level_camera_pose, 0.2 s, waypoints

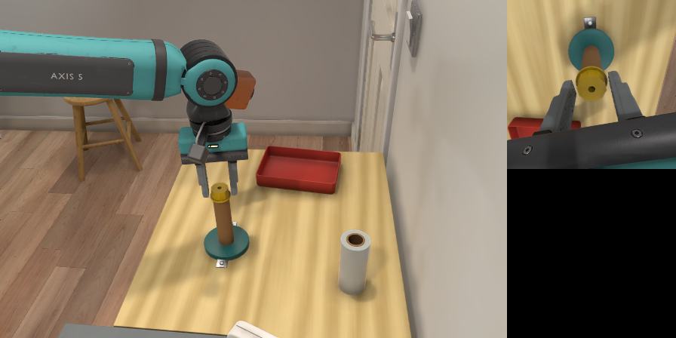R -93 527 662, 0 100 0, -100 0 -6, 40. Camera 669, -4 59 80, 100 6 0
R477632415500600500400500494040

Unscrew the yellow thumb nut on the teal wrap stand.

R477632416500600500413500550040
